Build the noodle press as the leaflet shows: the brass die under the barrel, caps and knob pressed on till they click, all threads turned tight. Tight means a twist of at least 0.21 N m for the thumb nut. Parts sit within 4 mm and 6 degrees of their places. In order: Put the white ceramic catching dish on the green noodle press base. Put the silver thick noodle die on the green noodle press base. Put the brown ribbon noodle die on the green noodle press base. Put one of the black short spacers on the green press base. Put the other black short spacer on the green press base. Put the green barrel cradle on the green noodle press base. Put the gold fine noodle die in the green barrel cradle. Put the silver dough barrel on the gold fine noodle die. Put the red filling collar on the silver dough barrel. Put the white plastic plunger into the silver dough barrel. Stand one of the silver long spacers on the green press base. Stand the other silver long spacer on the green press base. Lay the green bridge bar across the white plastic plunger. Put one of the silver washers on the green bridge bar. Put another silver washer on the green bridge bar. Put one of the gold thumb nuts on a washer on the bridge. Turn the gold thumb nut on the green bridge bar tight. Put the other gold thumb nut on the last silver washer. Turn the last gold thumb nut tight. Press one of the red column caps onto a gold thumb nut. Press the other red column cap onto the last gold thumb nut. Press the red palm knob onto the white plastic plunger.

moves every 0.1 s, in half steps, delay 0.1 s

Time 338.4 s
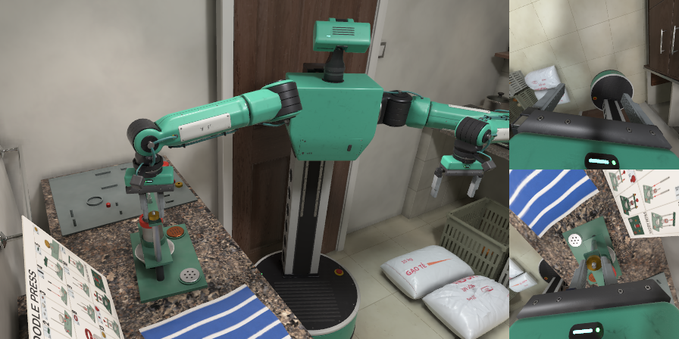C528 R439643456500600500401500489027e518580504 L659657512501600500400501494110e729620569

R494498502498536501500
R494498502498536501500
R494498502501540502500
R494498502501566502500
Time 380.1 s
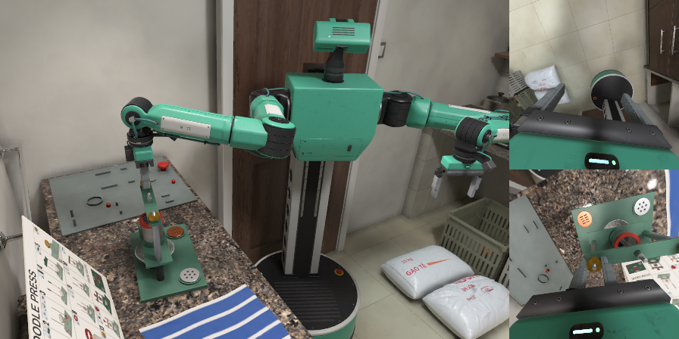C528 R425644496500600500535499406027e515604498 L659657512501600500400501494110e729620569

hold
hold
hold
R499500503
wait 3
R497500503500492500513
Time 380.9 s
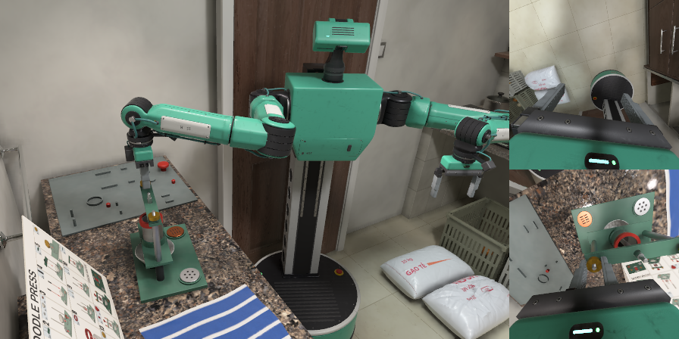C528 R425644496500600500535499406027e516604498 L659657512501600500400501494110e729620569

R495498504500456500500
R493496504501416502500
R495496504500396500500
R499496503500392500500
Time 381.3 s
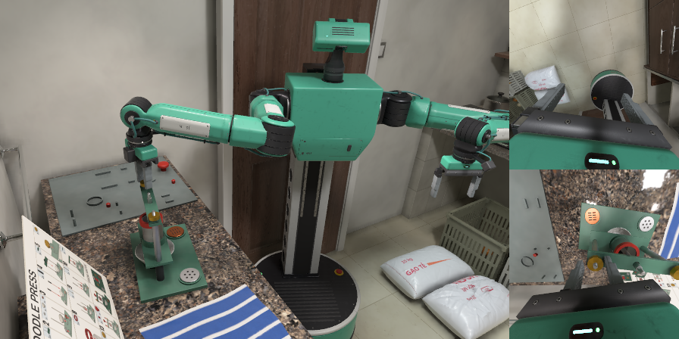C528 R424643496500600500571500429040e515603498 L659657512501600500400501494110e729620569

R501498502500394500500
R501500502500394500500
R499498503500394500500e501480504
R499498503501394502500
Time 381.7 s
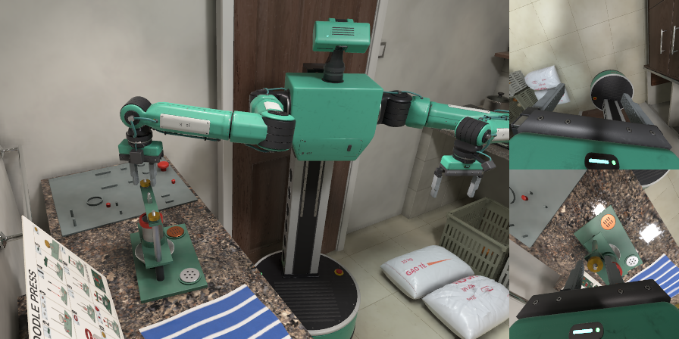C528 R424643496500600499600500503040e515599498 L659657512501600500400501494110e729620569

R501498502501394502500
R499498503500392500500
R499500503500394500500
R499500503500394500500e502476506
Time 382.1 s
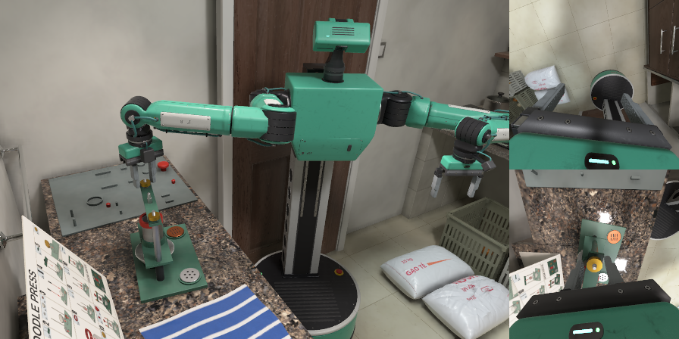C528 R424643496500600499567500574040e516595499 L659657512501600500400501494110e729620569

R499498503500392500500
R499498503500394500500
R499500503501394502500
R501500502501394502500
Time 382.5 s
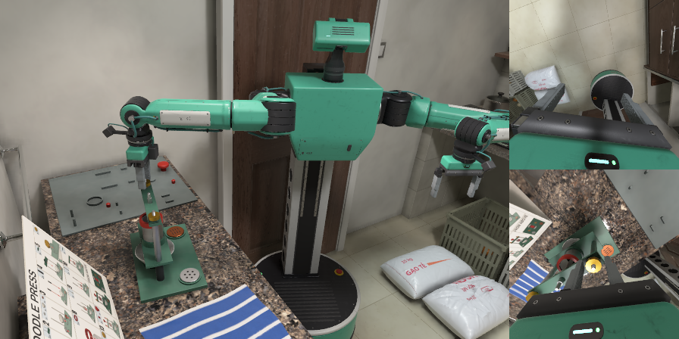C528 R424643496500600499493501600040e516589501 L659657512501600500400501494110e729620569

R501498502500392500500e499470511
R499498503500394500500
R497498503500394500500
R499498503500394500500
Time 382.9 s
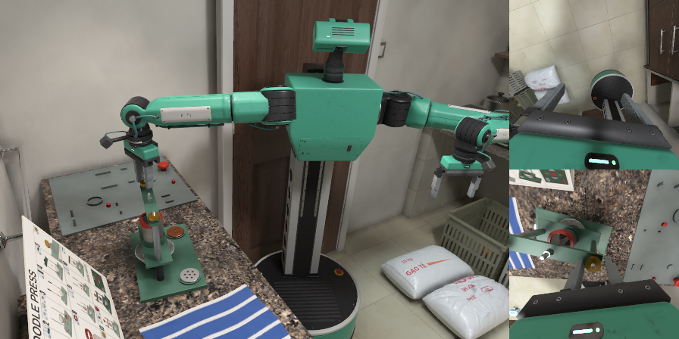C528 R424643496500600499423500563040e516583503 L659657512501600500400501494110e729620569

R501498502500394500500
R501500502500392500500
R499500503500394500500
R498498501500394500500e493462517
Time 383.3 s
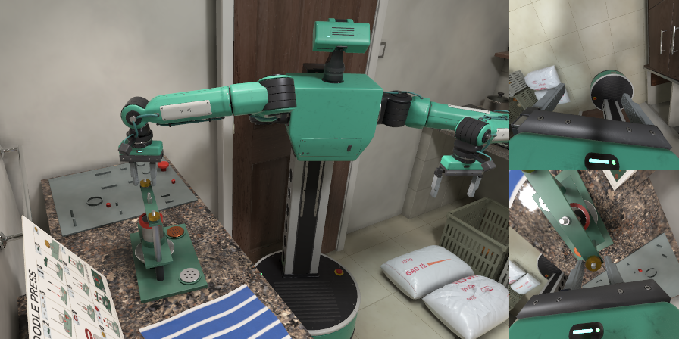C528 R424643496500600500401500487040e515577505 L659657512501600500400501494110e729620569

R499498503500394500500
R499498503500392500500
R499500503500394500500
R501498502500402500500
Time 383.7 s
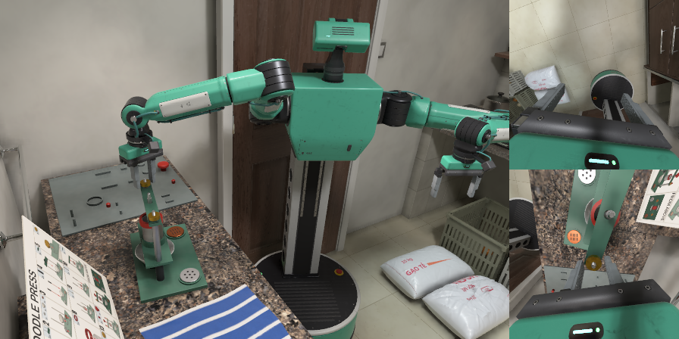C528 R424643496500600499441500419040e513568510 L659657512501600500400501494110e729620569

R501498502500438500500
hold
hold
hold
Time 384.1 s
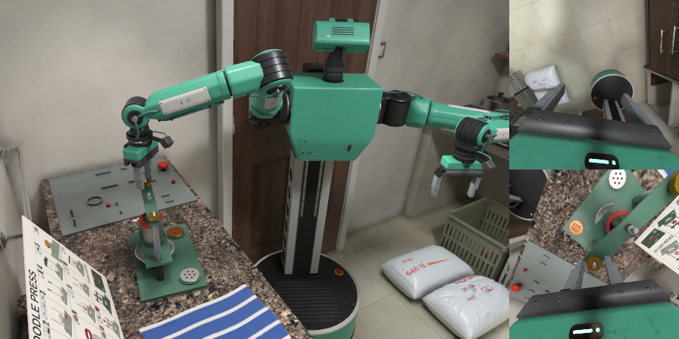C528 R424643496500600499475500403040e511563513 L659657512501600500400501494110e729620569

R499498503500546500460
R499498503500590500500
R499500503498606501500
R499500503498608501500
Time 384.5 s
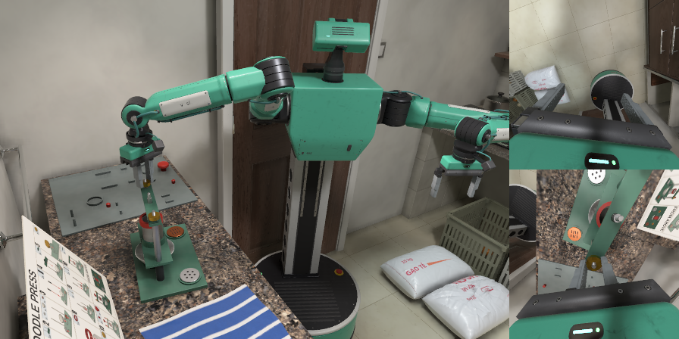C528 R424643496500600500436500423027e513567510 L659656512501600500400501494110e729620569

R499500503500606500500
R496500501500606500500
R496500501500608500500
R496500501500604500500
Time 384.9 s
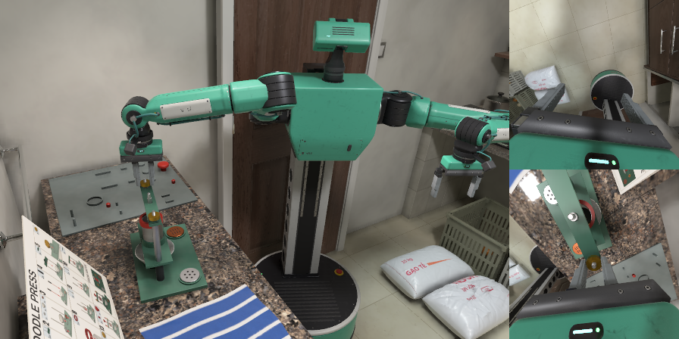C528 R424643496500600500400500493027e515575506 L659657512501600500400501494110e729620569

R496500501498576501500
R496498501498550501500
R494498502500538500500
R494498502500536500500
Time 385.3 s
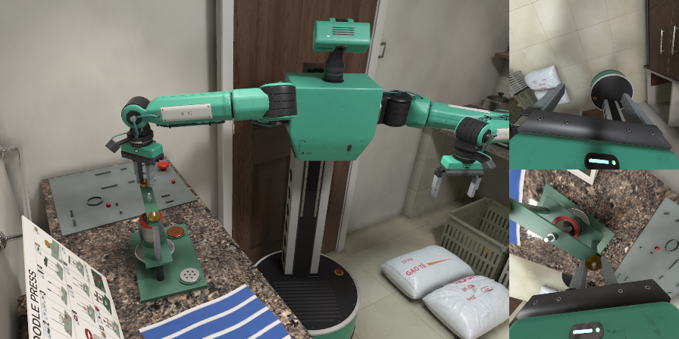C528 R425643496500600500410500544027e516581504 L659657512501600500400501494110e729620569

R494498502498536501500
R494498502498540501500
R494498502498564501500
R494498502498592501500
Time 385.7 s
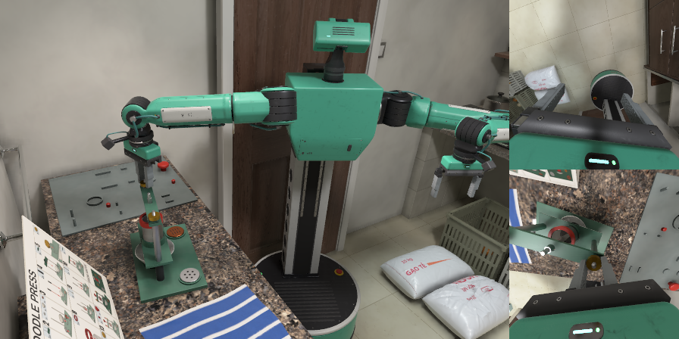C528 R425643496500600500429500570027e516583503 L659657512501600500400501494110e729620569

R492498502498604501500
R492498502498606501500
R492498502498608501500e500522494
R493498504498608501500e498520494
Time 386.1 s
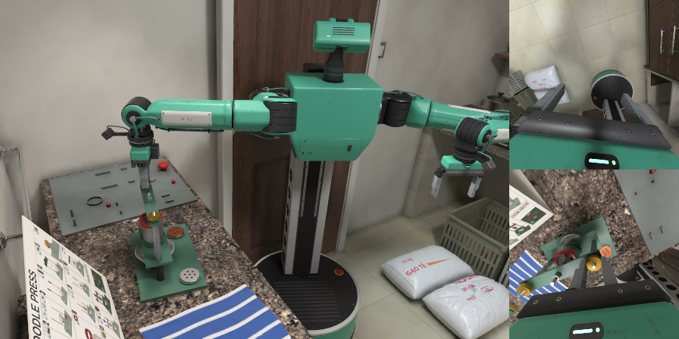C528 R425643496500600500498500600027e516589501 L659657512501600500400501494110e729620569

R493498504498608501500e500524494
R493498504498608501500e498522494
R494498506498608501500
R494498506500606500500
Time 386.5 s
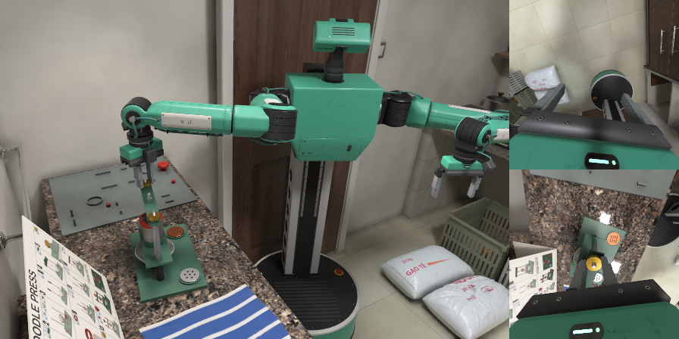C528 R425643495500600499572500570027e516594500 L659657512501600500400501494110e729620569

R494498506500608500500
R494498506500608500500
R494498508500608500500
R494498508500606500500
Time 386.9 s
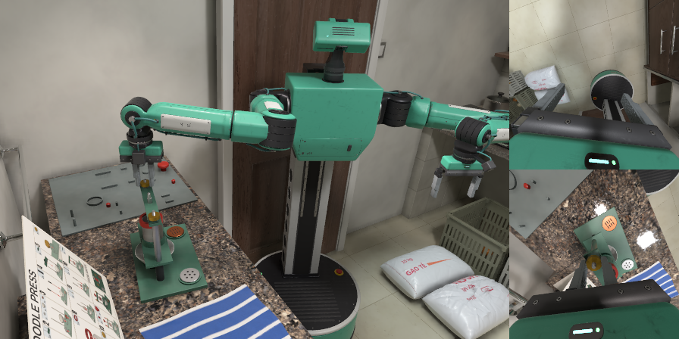C528 R424643495500600499600500496027e516598498 L659657512501600500400501494110e729620569

R496498508500608500500
R496498508500608500500
R496498508498608501500
R496496508498600501500
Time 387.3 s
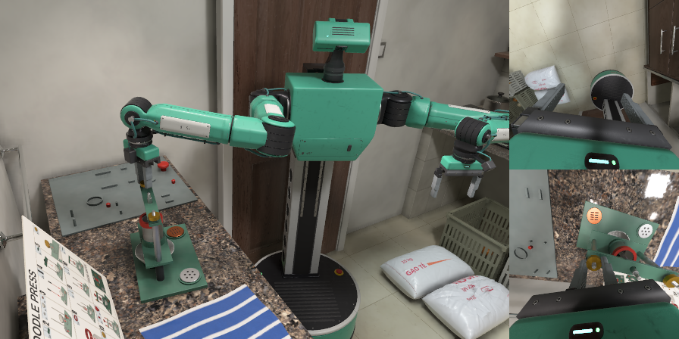C528 R424643495500600500565500424027e515603498 L659657512501600500400501494110e729620569

R498496507500562500500
R497496505500522500500
hold
hold
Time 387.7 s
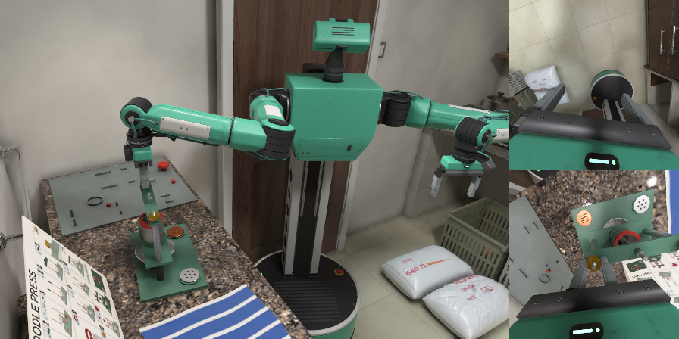C528 R424643495500600499532500405027e515605497 L659657512501600500400501494110e729620569

R497496505500454500513
R497496505500408500500e499482503
R499498504500392500500
R499500503500394500500
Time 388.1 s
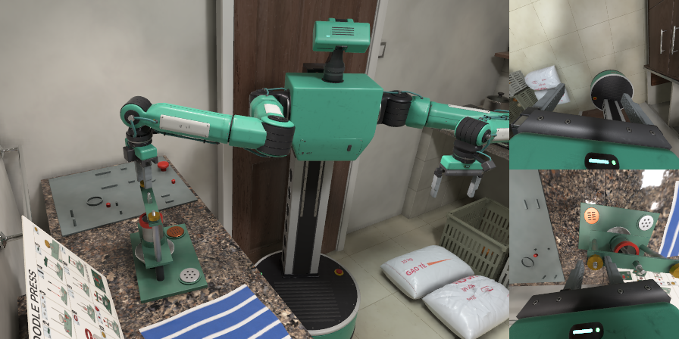C528 R424643496500600499570499428040e515603498 L659656512501600500400501494110e729620569

R499500503500394500500
R499500503501392502500
R499498503501392502500e508480504
R501498502503394501500
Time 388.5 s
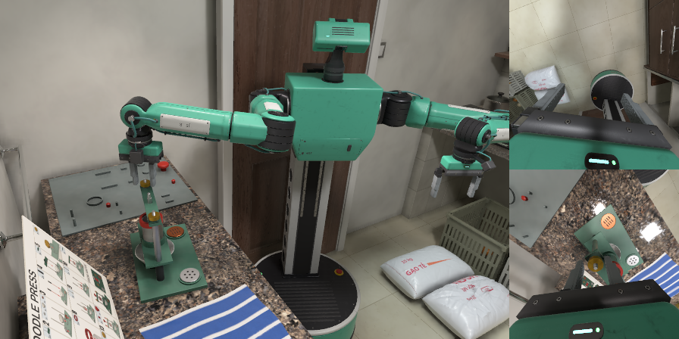C528 R424643496500600499600500501040e515600498 L659657512501600500400501494110e729620569

R501498502502394499500
R499500503500392500500
R499498503500392500500
R499498503500394500500
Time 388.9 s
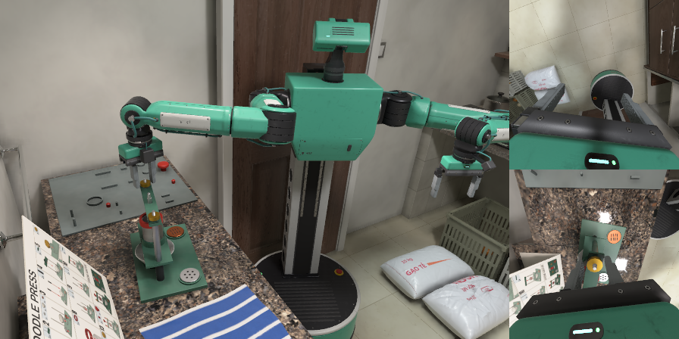C528 R424643496500600499568500574040e516595499 L659657512501600500400501494110e729620569

R499498503501394502500
R499500503501394502500e502474508
R501500502500394500500
R499498503500392500500
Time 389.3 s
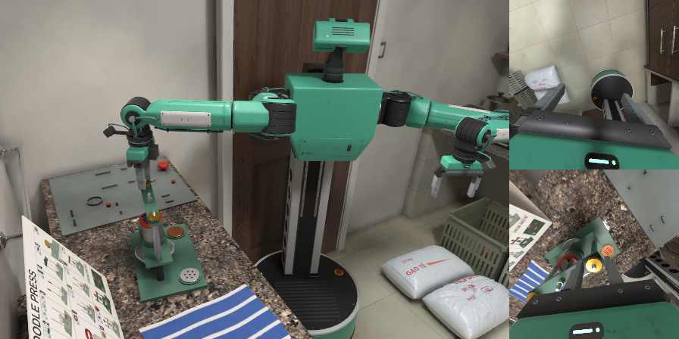C528 R424643496500600500494500600040e516590501 L659657512501600500400501494110e729620569

R499498503500392500500
R499498503500394500500
R499498503500394500500
R499500503500392500500
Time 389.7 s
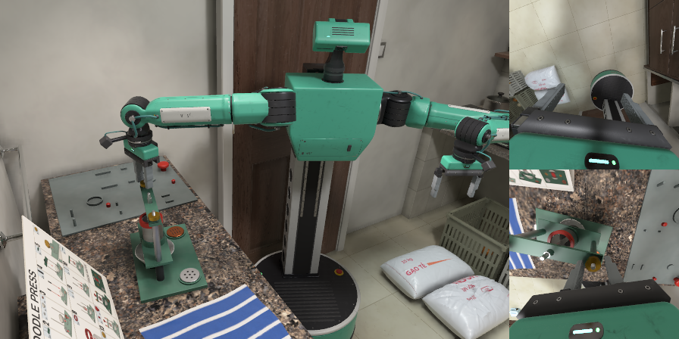C528 R424643496500600499423500564040e516584502 L659657512501600500400501494110e729620569

R499500503500392500500
R501498502500392500500e496464514
R501498502500394500500
R499498503501394502500
